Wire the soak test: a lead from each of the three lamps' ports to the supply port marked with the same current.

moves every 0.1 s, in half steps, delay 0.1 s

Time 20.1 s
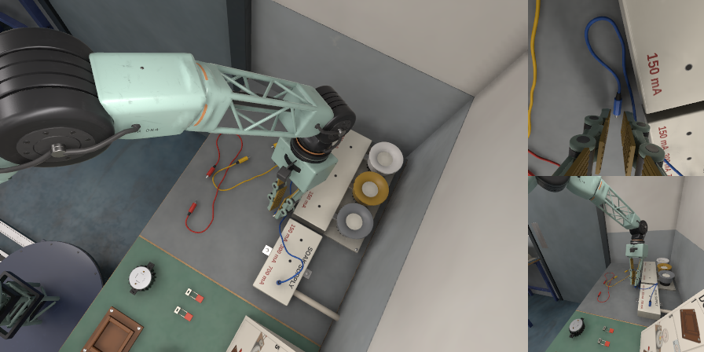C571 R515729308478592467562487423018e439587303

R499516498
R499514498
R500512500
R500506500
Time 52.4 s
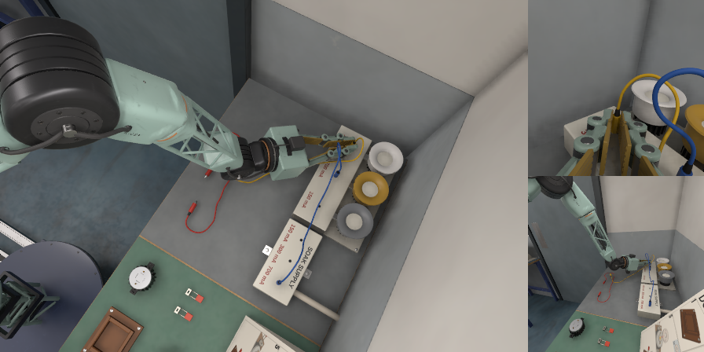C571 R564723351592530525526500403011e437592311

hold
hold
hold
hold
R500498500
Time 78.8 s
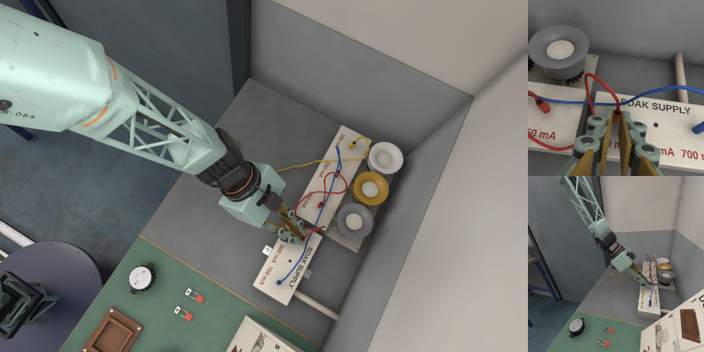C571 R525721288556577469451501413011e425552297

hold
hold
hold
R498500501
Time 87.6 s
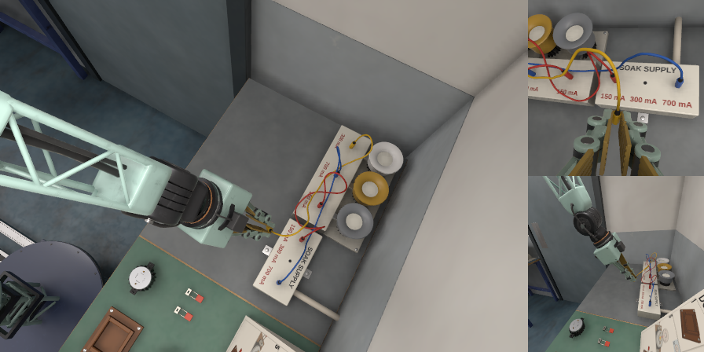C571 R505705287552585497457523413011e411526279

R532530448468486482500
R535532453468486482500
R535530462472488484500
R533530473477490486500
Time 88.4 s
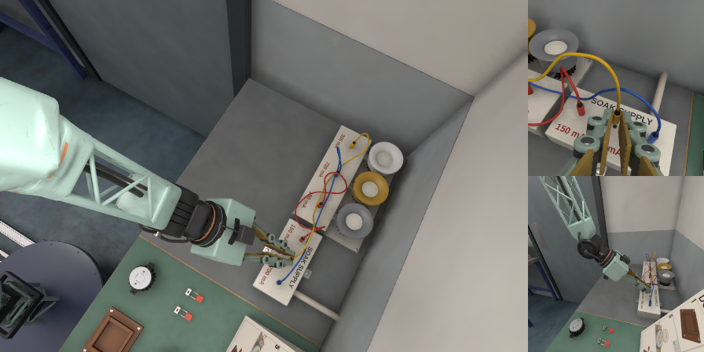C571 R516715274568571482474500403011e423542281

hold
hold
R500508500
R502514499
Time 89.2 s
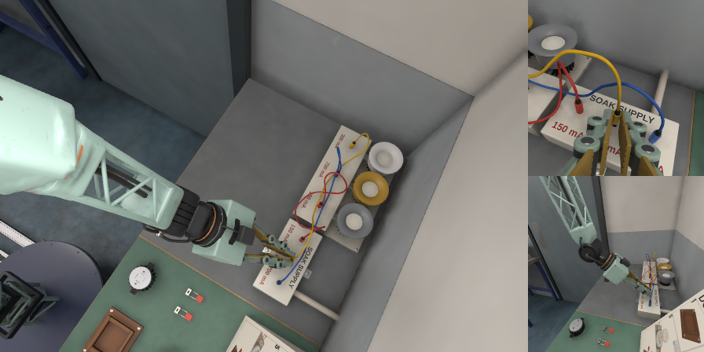C571 R517719274568571481474500404011e425546282

R500516500
R498520501
R500526500
R500530500
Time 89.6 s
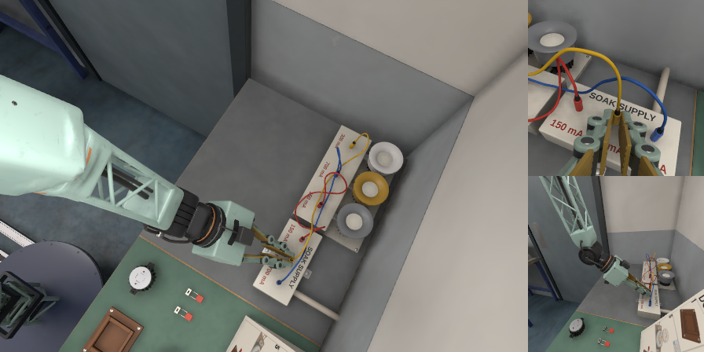C571 R516721274569570481473500404011e427548283

R500526500
hold
R500514500
R500506500
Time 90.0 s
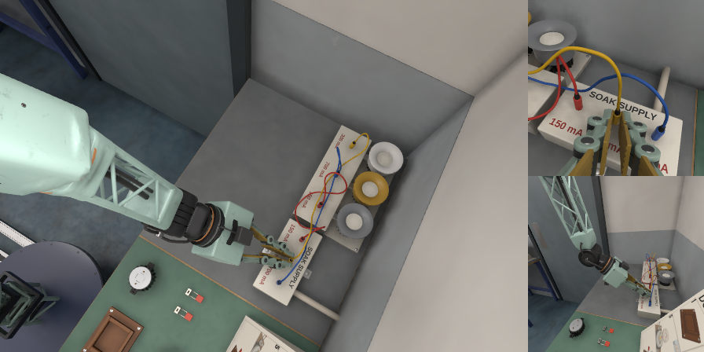C571 R516722274569570481473500404011e427549283

R500502500
R500498500
hold
R500498500
hold
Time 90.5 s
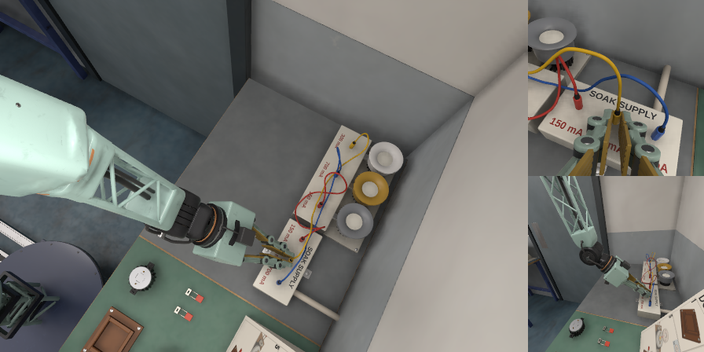C571 R516721274568571481474500404011e427548282

hold
R500498500500500500513
hold
hold
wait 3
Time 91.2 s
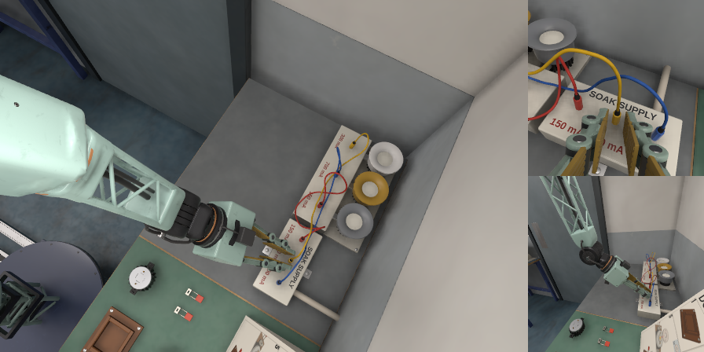C571 R516721274568571481474500404024e426548282

R496496500
R488490503
R472478508
R456464513
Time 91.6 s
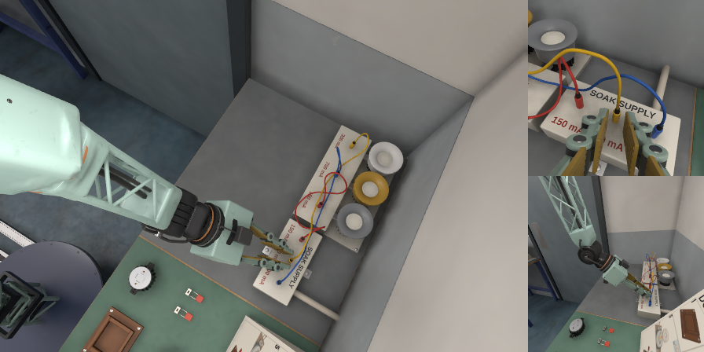C571 R513719275568571482474500404024e424545283

R441452515500500500540
R432442518500500500540
R425440520499500503540
R428442520499502503540
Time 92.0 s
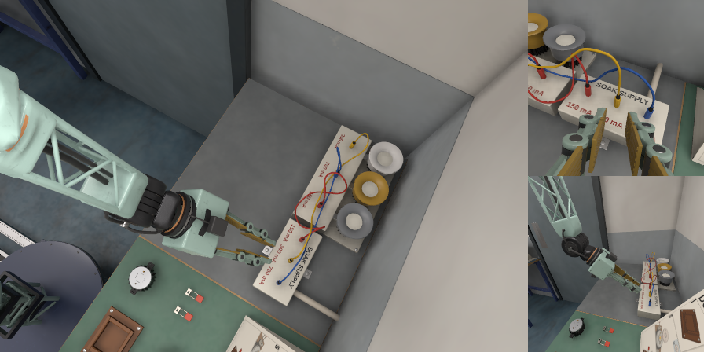C571 R499706278569571482474501403044e414532286

R439450516
R454464514
R474478507
R489492502
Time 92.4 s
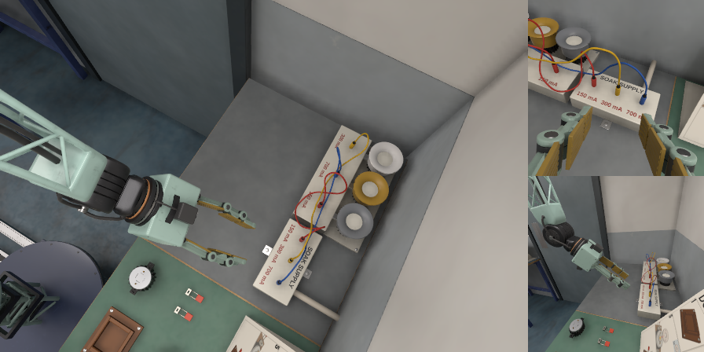C571 R488698281568571482474500404070e405523288

R498498501
hold
hold
hold
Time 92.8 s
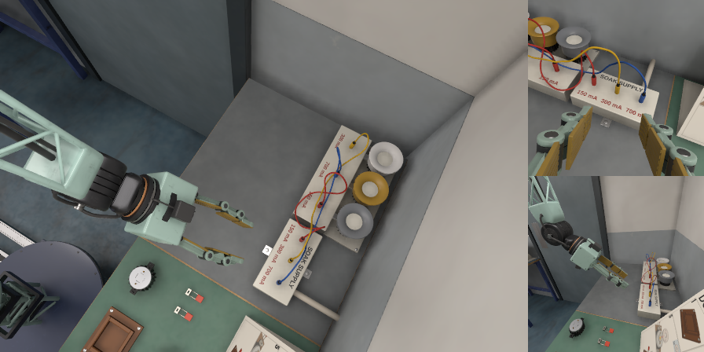C571 R488698281568571481473500404070e405523289

hold
hold
hold
hold
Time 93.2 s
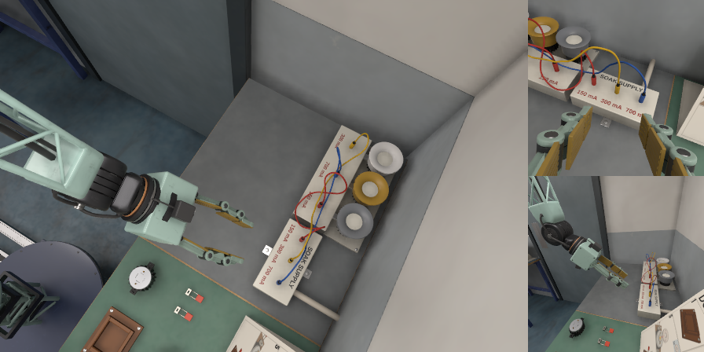C571 R488698281568571481473500404070e405523289

hold
hold
hold
hold
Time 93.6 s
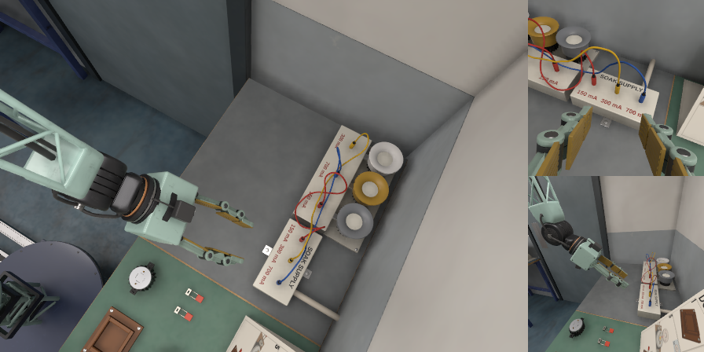C571 R488698281568571481473500404070e405523289

done
